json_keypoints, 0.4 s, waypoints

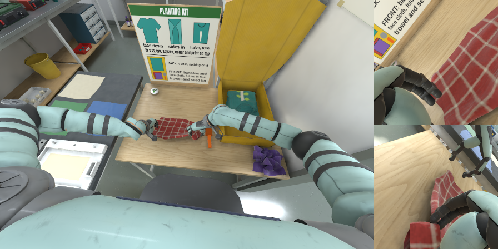R 405 -1 838, 0 -1 -100, 4 100 -1, 44, tips 13 11 105, 18 67 105, 4 68 105. L 400 224 840, -1 0 -100, -100 9 1, 44, tips 13 -11 104, 18 -68 105, 3 -68 106. Base. Head 7 55. Camera 89 9 1442, 52 7 -85, 12 -99 -1
{"right": {"points": [404.7, -0.3, 957.8, 403.6, -33.1, 838.1, 406.2, 30.8, 837.6], "thumb": [12.8, 10.9, 104.7], "index": [17.9, 67.2, 105.2], "middle": [3.8, 67.8, 104.9]}, "left": {"points": [400.9, 223.5, 960.0, 368.2, 226.4, 840.3, 431.8, 220.9, 839.8], "thumb": [12.7, -11.3, 104.2], "index": [17.7, -67.9, 105.4], "middle": [3.0, -67.5, 105.8]}, "base": [0.0, 0.0, 0.000], "head": [0.116, 0.968]}

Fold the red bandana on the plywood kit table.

{"right": {"points": [391.0, -6.7, 917.8, 390.0, -39.4, 798.0, 392.5, 24.4, 797.7], "thumb": [12.8, 10.9, 104.6], "index": [18.1, 67.1, 105.1], "middle": [3.9, 67.9, 104.9]}, "left": {"points": [401.3, 223.7, 961.3, 368.4, 226.8, 841.6, 432.3, 221.1, 841.0], "thumb": [12.2, -10.2, 104.2], "middle": [3.1, -67.6, 105.7]}, "base": [0.1, 0.1, 0.000]}
